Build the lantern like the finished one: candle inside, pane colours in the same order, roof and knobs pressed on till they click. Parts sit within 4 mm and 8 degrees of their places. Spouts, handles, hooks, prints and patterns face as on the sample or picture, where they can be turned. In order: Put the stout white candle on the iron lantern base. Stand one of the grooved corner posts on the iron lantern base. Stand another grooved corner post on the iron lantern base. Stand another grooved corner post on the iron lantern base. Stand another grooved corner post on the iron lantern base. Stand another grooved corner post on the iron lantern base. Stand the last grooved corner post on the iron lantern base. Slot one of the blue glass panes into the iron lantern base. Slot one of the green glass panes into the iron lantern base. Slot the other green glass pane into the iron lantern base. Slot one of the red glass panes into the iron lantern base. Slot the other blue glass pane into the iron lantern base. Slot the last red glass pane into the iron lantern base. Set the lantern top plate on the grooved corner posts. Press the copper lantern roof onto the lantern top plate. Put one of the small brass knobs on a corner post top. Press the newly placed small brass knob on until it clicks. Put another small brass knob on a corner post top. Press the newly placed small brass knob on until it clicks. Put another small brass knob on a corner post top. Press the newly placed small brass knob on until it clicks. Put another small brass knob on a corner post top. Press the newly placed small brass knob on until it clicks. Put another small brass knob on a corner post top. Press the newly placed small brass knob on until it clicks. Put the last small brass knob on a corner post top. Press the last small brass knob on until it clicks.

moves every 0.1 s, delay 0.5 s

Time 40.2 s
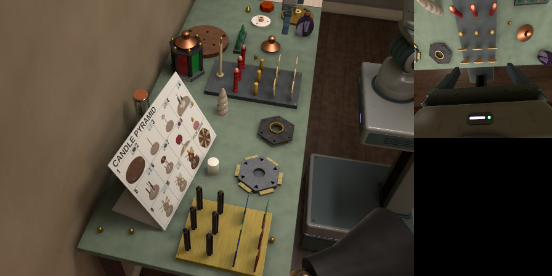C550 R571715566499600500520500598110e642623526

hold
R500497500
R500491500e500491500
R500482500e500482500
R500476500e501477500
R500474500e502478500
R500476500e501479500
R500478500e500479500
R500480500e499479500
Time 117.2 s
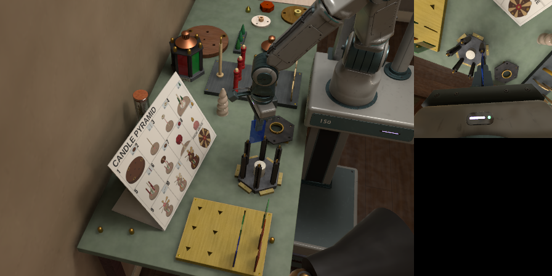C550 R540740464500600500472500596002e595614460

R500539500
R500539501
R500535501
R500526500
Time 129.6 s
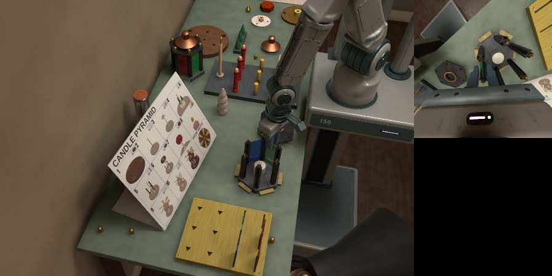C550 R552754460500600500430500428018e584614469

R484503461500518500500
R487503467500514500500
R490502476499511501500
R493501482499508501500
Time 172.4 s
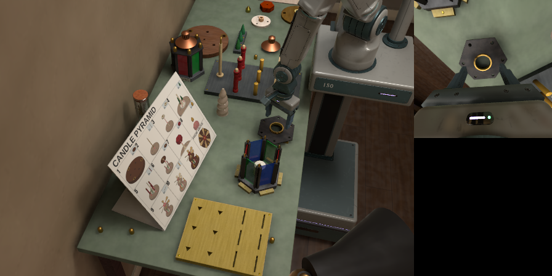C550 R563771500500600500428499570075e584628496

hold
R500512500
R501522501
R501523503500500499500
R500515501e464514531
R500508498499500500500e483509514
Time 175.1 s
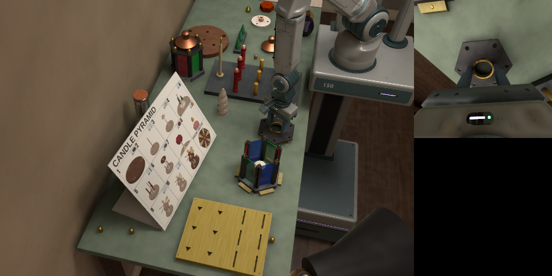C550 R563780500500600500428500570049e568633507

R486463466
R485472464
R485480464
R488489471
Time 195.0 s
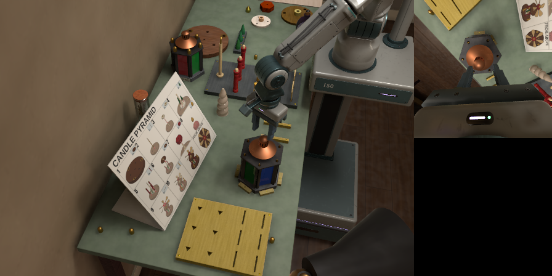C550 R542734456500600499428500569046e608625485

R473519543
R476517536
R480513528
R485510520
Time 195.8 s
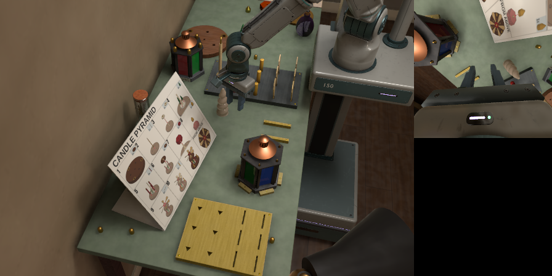C550 R523745494500600500427500568035e587626495

R464522536e464525513
R462522536e464528514
R462523534
R460524532
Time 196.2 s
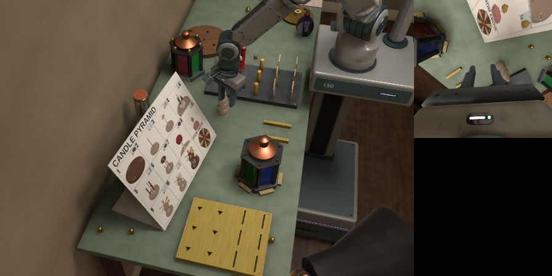C550 R518749501500600500427500568035e580630497

R460526530
R462525526500499500500
R467524521
R477519515
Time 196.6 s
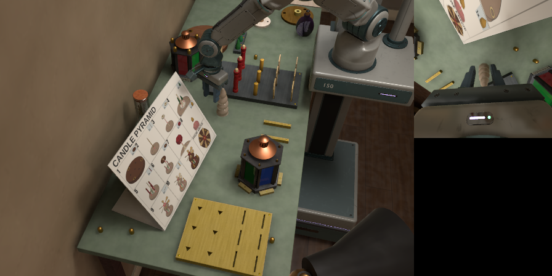C550 R503758517500600500426500567035e565639503

R488515508500500501500
R495508503
hold
R499500500
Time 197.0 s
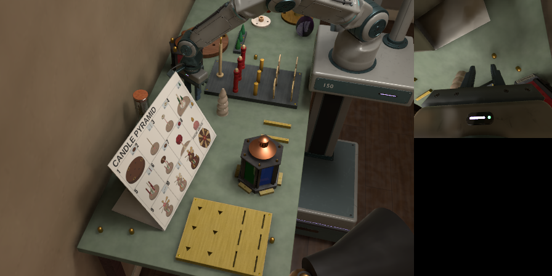C550 R486768529501600500426501567035e551654511

hold
hold
hold
hold
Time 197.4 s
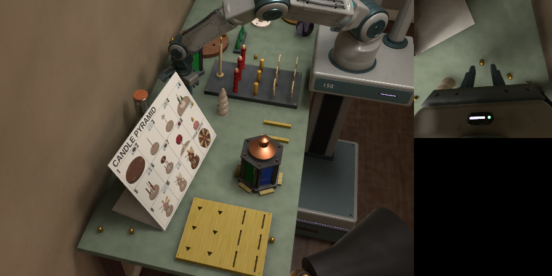C550 R480775534500600500425500567035e546662515

R502508499
R503516498
R503522498
R501521499e495515498
R500516500e496512499
R500510500e498507499
R500504500e499503500
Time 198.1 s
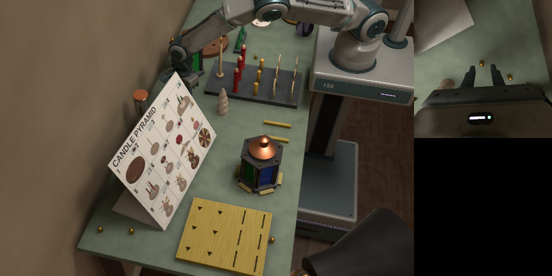C550 R480777533500600500425500567035e546662515

Re500501499
hold
R500500500500500500465
hold
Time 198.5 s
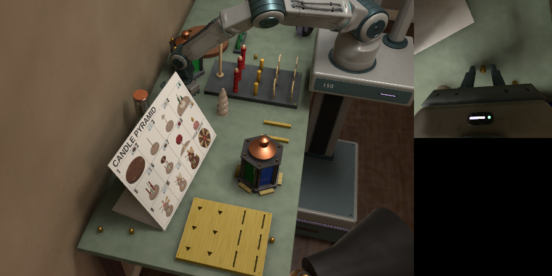C550 R480784533500600500425500567035e544668515

hold
hold
hold
hold
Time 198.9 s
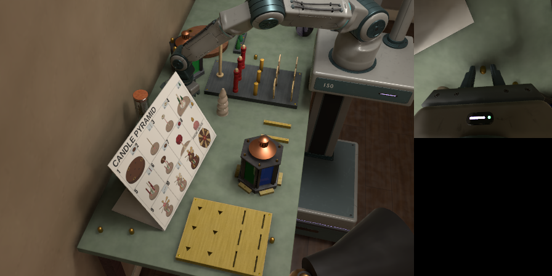C550 R480785533500600500425500567033e543668514

R502487499
R506474497
R517464490500498500500
R529463483500497500500
R538467477500496500500
R542473474500496499500
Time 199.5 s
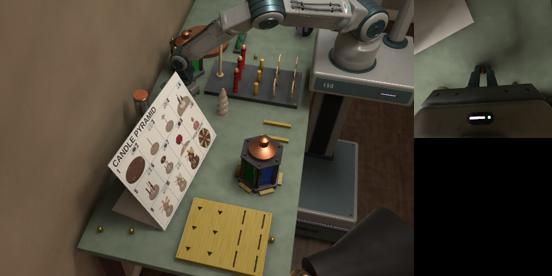C550 R480785533500600500425500567014e543668514

R544478472500496499500e533467482
R544480471500496500500e534469482
R545482469500495500500
R544483469500495499500
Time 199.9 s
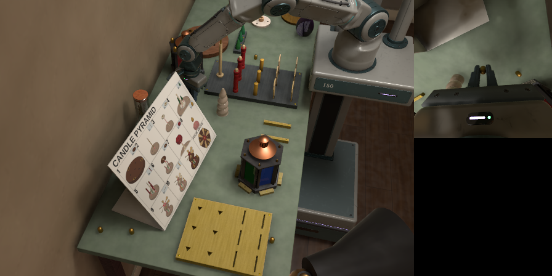C550 R489771528499600500424500565014e550655511

R543484468500495499500
R541483466500496499500
R540483465500496500500
R539484463500495500500
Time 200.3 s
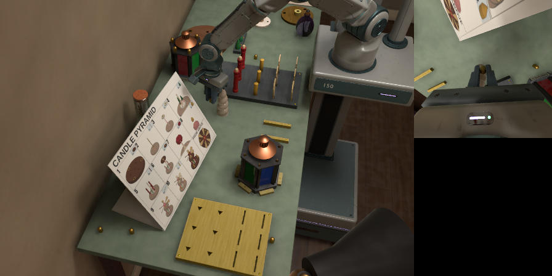C550 R507762516499600500420499560014e564640504

R538485461500495500500
R535485459500495500500
R532486456500495499500e534493486
R527488454500496499500e531498485
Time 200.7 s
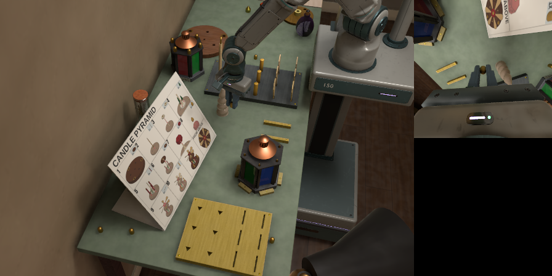C550 R522756504500600500416500555014e578630499

R520492455500496500500
R512496461500496500500
R505501473
R502505484
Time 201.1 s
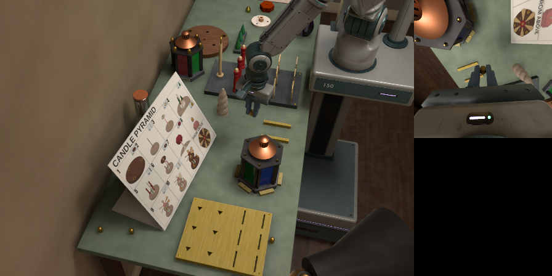C550 R539749486499600500412499548014e593623495

R500504493
hold
hold
hold
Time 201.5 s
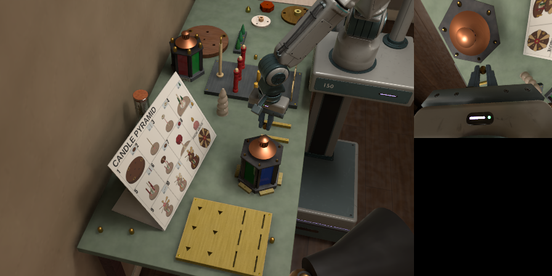C550 R547746468500600500410500543014e603623489

hold
hold
hold
R500502500
R500504500
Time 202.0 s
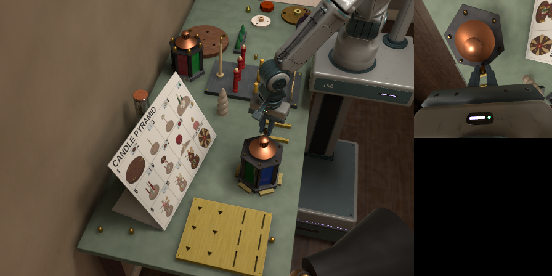C550 R547747466500600500410500543014e603625487

R500505499
R500505499
R500505500
R500505500
R500504500
R500504500
R500504500
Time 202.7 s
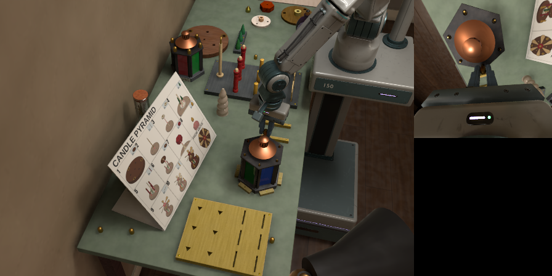C550 R547748465500600500410500543014e603625487

R501504500
hold
hold
hold
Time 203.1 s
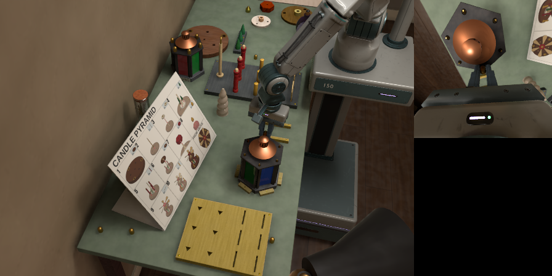C550 R547750465500600500410500543014e602626486

hold
hold
hold
hold
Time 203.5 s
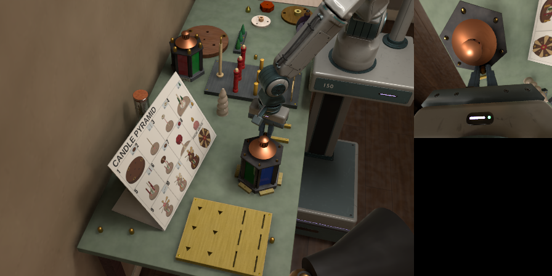C550 R547752465500600500410500543014e601627485

hold
R499500500500499500510
R499500500500499500508
R500500500500500500500
hold
R500497500
R500488501
R500483501
R501487501
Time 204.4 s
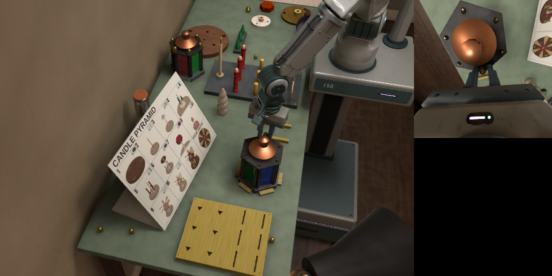C550 R547752465500600500409500542022e601627485

hold
hold
R500501500500500500478
hold
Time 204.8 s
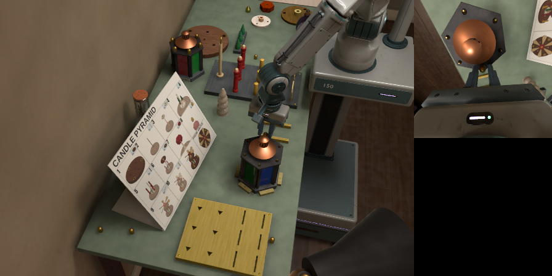C550 R547750465500600500410500543022e602626486

hold
hold
hold
R500501500
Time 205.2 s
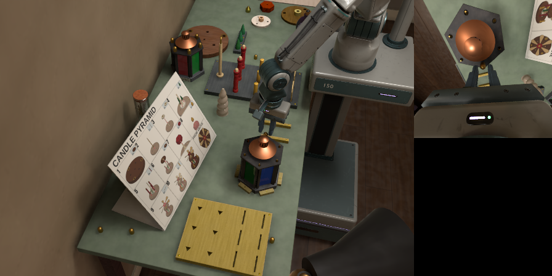C550 R547747466500600500410500543022e603624488

R499503500
R499505500
R500506500
R501508500
R501510500
R500513500
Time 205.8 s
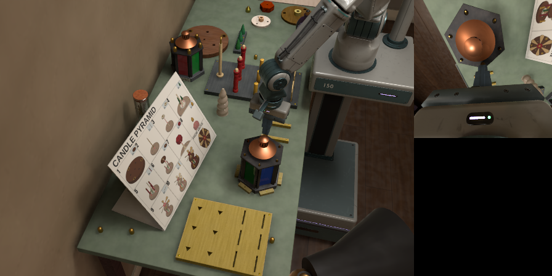C550 R547747466500600500409500543000e603624487

R501515500
R501515500
hold
R501515500
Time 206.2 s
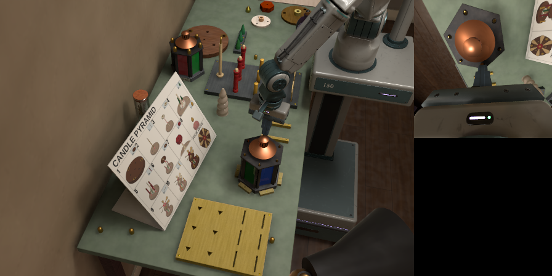C550 R547748466500600499410500543000e603625487

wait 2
R501506500
R501492500
R501475495501502500500
R501458488500506500500
R502461479500511500500
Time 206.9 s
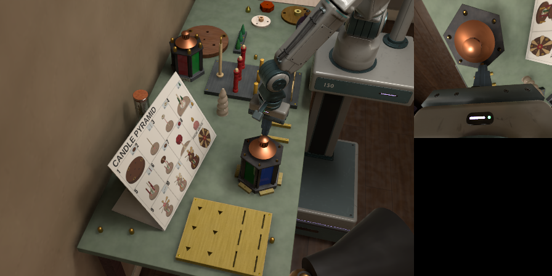C550 R547748466500600499410500543000e602625487

R501474470500516500535
R501489465500519500500
R501498464500520500500e509516476
R501505464500520500500
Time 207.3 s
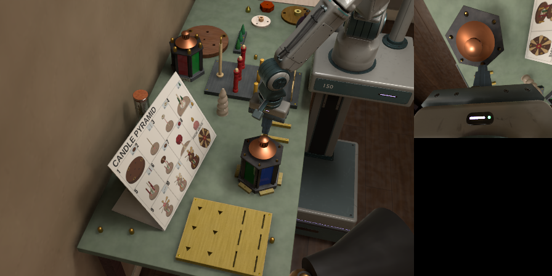C550 R547744465500600500410500544000e605623489

R502509463500519500500
R502512464500519500500
R501514465500520501500
R501515464500520500500
